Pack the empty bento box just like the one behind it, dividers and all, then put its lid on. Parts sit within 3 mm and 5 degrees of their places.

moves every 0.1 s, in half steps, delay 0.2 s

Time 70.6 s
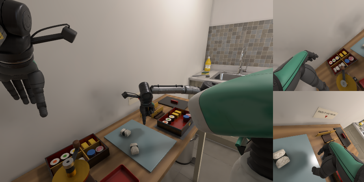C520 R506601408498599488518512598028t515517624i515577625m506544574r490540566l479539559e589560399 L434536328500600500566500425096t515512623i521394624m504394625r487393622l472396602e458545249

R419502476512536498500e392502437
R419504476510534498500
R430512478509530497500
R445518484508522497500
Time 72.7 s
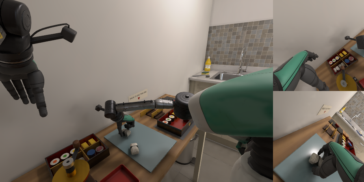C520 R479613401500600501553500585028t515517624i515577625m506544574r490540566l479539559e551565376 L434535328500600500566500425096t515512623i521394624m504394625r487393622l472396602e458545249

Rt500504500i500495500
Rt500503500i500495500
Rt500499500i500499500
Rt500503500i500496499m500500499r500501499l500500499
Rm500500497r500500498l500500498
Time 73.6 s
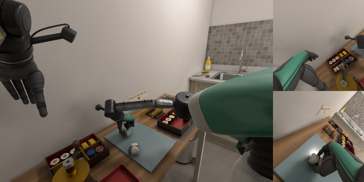C520 R480613401500600500553500585019t515522624i515570625m506544572r490540564l479539557e551565376 L434536328500600500566500425096t515512623i521394624m504394625r487393622l472396602e458545249

R553446513500470500500e577442553
R567466516498464501500e594446560
R576486517497464499500e605454554
R578494516497462499500e606462547
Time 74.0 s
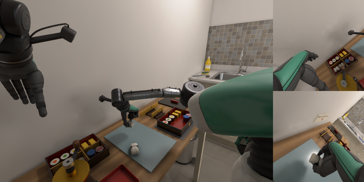C520 R487599403499600501540499592018t515523624i515569625m506544569r490541561l478540555e560555382 L434535328500600500566500425096t515512623i521394624m504394625r487393622l472396602e458544249

R580498516499462498500
R580500516499462498500
R580498516499464498500
R579498514497464499500
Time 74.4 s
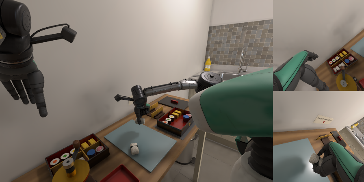C520 R503599407499600500514500599018t515523624i515569625m506544569r490541561l478540555e581548392 L434536328500600500566500425096t515512623i521394624m504394625r487393622l472396602e458545249

R579498514498462501500
R578498516500462500500
R578500516499462498500
R578500516499464498500
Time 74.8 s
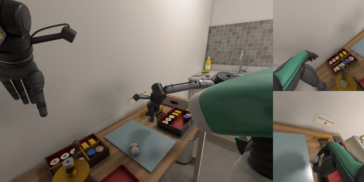C520 R517598409499600500491500600018t515524624i515569625m506544569r490541561l478540555e604550398 L434535328500600500566500425096t515512623i521394624m504394625r487393622l472396602e458545249

R578498516497464499500
R578498516498462501500
R578498516500462500500
R578500516500462500500
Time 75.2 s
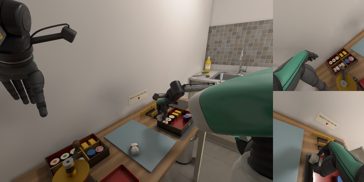C520 R535598413500600500463501593018t515524624i515569625m506544569r490541561l478540555e627557397 L434535328500600500566500425096t515512623i521394624m504394625r487393622l472396602e458545249

R578500516499462498500
R578500516497462499500
R574504516500466500500
R567510514500474500500
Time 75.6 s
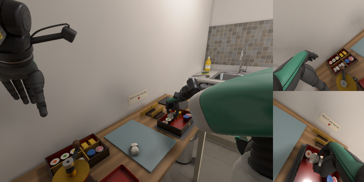C520 R549598416500600500442500581018t515524624i515569625m506544569r490541561l478540555e647567390 L434535328500600500566500425096t515512623i521394624m504394625r487393622l472396602e458545249

R548512510500482500500
R523506504
hold
hold
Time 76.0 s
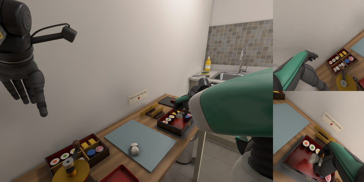C520 R563600419500600500427500568018t515524624i515569625m506544569r490541561l478540555e659575381 L434535328500600500566500425096t515512623i521394624m504394625r487393622l472396602e458545249

hold
hold
R501528497
R501556496
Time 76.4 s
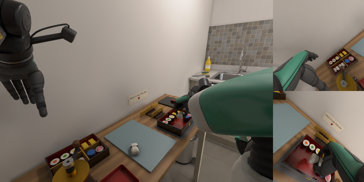C520 R563600419500600500427500568018t515524624i515569625m506544569r490541561l478540555e659576381 L434535328500600500566500425096t515512623i521394624m504394625r487393622l472396602e458545249

R501566497500502500500
R500552500
R499528498t500501500i500499500
R501510497t500499500i500501500
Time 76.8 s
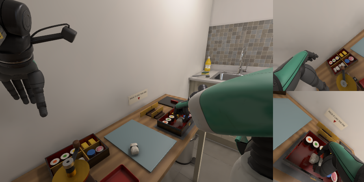C520 R563611419500600500427500569017t515524624i515569625m506544569r490541561l478540555e661577379 L434535328500600500566500425096t515512623i521394624m504394625r487393622l472396602e458545249

Rt500498500i500502500
Rt500498500i500502500
Rt500498500
Rt500499500i500502500m500500501r500500501l500500501
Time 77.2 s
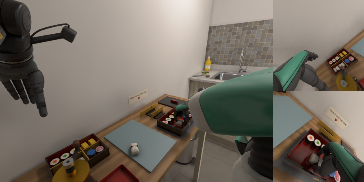C520 R563613419500600500427500569020t515522624i515570625m506544569r490541561l478540555e662578378 L434535328500600500566500425096t515512623i521394624m504394625r487393622l472396602e458544249

Ri500502500m500500502r500500502l500500502
Rt500499500m500499503r500499503l501499503
Ri500501500m500500504r500500502
Rr500500502l500500501
R500498500499500498500r500500502l500500501
R499496503490500489500
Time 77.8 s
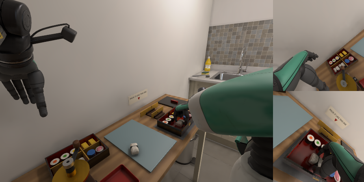C520 R563613419500600500427500569023t514520624i515573625m506543572r490540564l479539558e662578378 L434535328500600500566500425096t515512623i521394624m504394625r487393622l472396602e458545249

R497492503479500478500
R497490503473500472500
R498490501472500470500
R500492500472500470500e445466543
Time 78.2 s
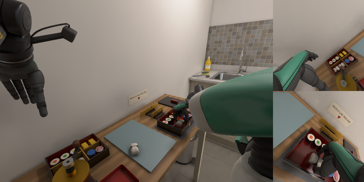C520 R563612419510599491428514568023t514520624i515574625m506543574r490540566l479539559e658575382 L434535328500600500566500425096t515512623i521394624m504394625r487393622l472396602e458544249

R500492500473500472500e445466537
R500492500482500481500e465474521 Le501500497
R502496499
hold
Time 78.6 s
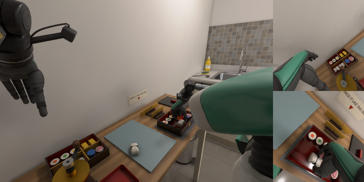C520 R564610418529591472434541563023t514520624i515574625m506543574r490540566l479539559e647569391 L434535328500600500566500425096t515512623i521394624m504394625r487393622l472396602e458544249

hold
hold
hold
R494500496
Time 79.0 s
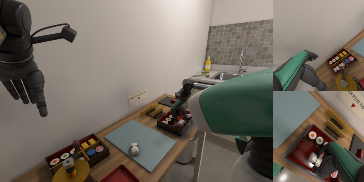C520 R564610418531591471434542562023t514520624i515574625m506543574r490540566l479539559e645567391 L434535328500600500566500425096t515512623i521394624m504394625r487393622l472396602e458544249

R491500493
hold
R501500496
hold
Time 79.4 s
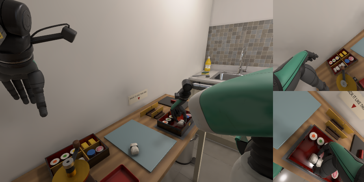C520 R563610417531591471434542562023t514520624i515574625m506543574r490540566l479539559e645567392 L434535328500600500566500425096t515512623i521394624m504394625r487393622l472396602e458544249

hold
hold
R500482500
R499466496t501497500i500503500
R485456488501498502500
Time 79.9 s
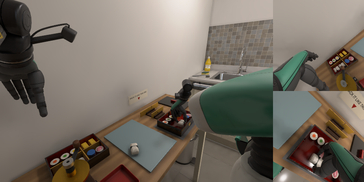C520 R563610417531591471434542562023t514520624i515574625m506543574r490540566l479539559e645567392 L434535328500600500566500425096t515512623i521394624m504394625r487393622l472396602e458544249

R466458476501492502500
R441470462504482505500
R421486448508472510500
R414496440509468514500e461478514
